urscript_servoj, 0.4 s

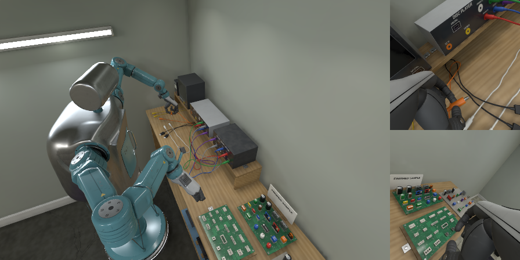R joints 122 63 -116 137 59 -94 133, 436 -300 1022, 17 12 -98, 58 -82 0, 11, tips 17 28 106, 18 66 108, 7 43 74. L joints 24 106 -45 114 98 -36 23, 358 454 921, -26 -23 -94, -96 -8 28, 0, tips 17 -37 105, 19 -56 107, 6 -45 63. Torso joints 305. Base. Camera 397 -780 1743, 8 78 -62, 99 -14 -4
servoj([2.1223, 1.0972, -2.0230, 2.3973, 1.0240, -1.6465, 2.3138]) # right
rq_move(225) # right
set_thumb([0.017, 0.028, 0.106]) # right
set_index([0.018, 0.066, 0.108]) # right
set_middle([0.007, 0.043, 0.074]) # right
servoj([0.4170, 1.8518, -0.7785, 1.9904, 1.7023, -0.6307, 0.3935]) # left
rq_move(255) # left
set_thumb([0.017, -0.037, 0.105]) # left
set_index([0.019, -0.056, 0.107]) # left
set_middle([0.006, -0.045, 0.063]) # left
set_torso([0.305])
set_base([0.000, 0.000, 0.0000])

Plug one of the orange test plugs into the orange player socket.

servoj([2.1232, 1.0975, -2.0223, 2.3971, 1.0247, -1.6461, 2.3131]) # right
rq_move(224) # right
set_middle([0.007, 0.043, 0.073]) # right
servoj([0.3446, 1.7089, -0.5119, 2.1292, 1.2441, -1.0047, 1.4781]) # left
rq_move(254) # left
set_thumb([0.020, -0.054, 0.095]) # left
set_index([0.023, -0.038, 0.095]) # left
